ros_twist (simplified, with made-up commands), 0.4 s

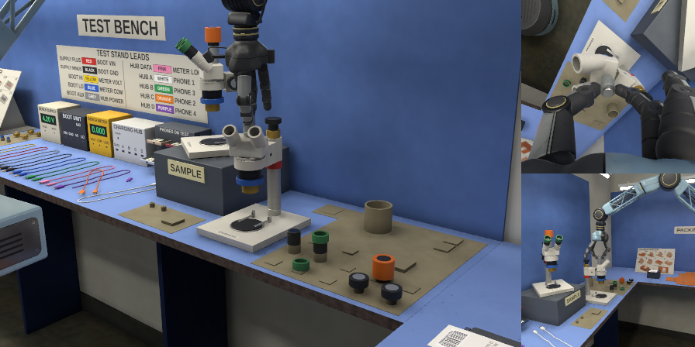R 858 22 309, 6 2 -100, 89 45 6, 21, tips 0 -24 175, 30 98 175, 0 21 178, -30 98 175. Base. Camera -323 -855 599, 78 56 -29, 58 -82 -2

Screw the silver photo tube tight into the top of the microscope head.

twist: {linear: {x: -0.001, y: -0.001, z: 0.000}, angular: {x: 0.03, y: 0.00, z: -1.65}}
gripper: {position: 0.006}
thumb: {thumb_x: 0.000, thumb_y: 0.000, thumb_z: 0.000}
index: {index_x: 0.000, index_y: 0.000, index_z: 0.000}
middle: {middle_x: 0.000, middle_y: 0.003, middle_z: 0.001}
ring: {ring_x: 0.000, ring_y: 0.000, ring_z: 0.000}
cmd_vel: {linear: {x: 0.000, y: 0.000}, angular: {z: 0.000}}
